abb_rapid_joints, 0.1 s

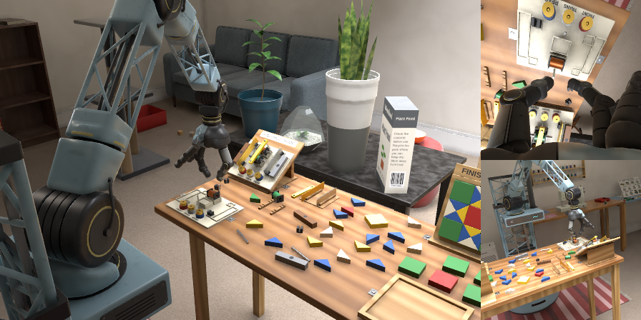R joints -23 37 4 101 -2 42 -75, 660 307 101, -1 2 -100, -23 97 2, 26, tips 0 -26 176, 30 125 157, 0 24 178, -30 123 159. Torso joints 434. Base. Camera -212 -713 754, 64 65 -41, 71 -71 -2
MoveAbsJ [-23.3,36.7,4.4,101.1,-2.4,42.3,-74.5], vmax, fine, tool0;
g_MoveTo 26.1;
Set_thumb [0.0,-25.7,176.1];
Set_index [30.3,124.7,157.0];
Set_middle [0.0,23.7,178.2];
Set_ring [-30.3,122.5,159.0];
Set_torso [434.5];
Set_base [0.0,0.0,0.0];

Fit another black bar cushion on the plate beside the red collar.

MoveAbsJ [-23.8,42.4,5.2,92.3,-2.4,45.0,-74.5], vmax, fine, tool0;
Set_thumb [0.0,-25.9,176.1];
Set_index [30.3,124.7,157.1];
Set_middle [0.0,23.9,178.1];
Set_ring [-30.3,125.0,156.7];
